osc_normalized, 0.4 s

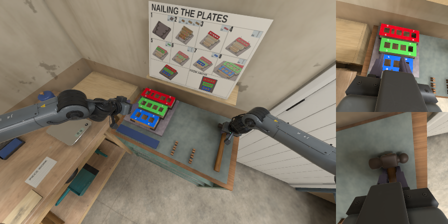R 558 -311 34, 22 -3 -98, -29 -96 -4, 25. L 565 252 223, 67 -20 -71, -29 -96 0, 44. Base. Head 8 58. Camera 228 10 729, 53 7 -85, 14 -99 0

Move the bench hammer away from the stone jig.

[-0.005, 0.003, 0.005, 0.000, 0.000, 0.000, -0.01, 0.000, 0.000, 0.000, 0.000, 0.000, 0.000, 0.06, 0.000, 0.000, 0.000, 0.000, 0.000]
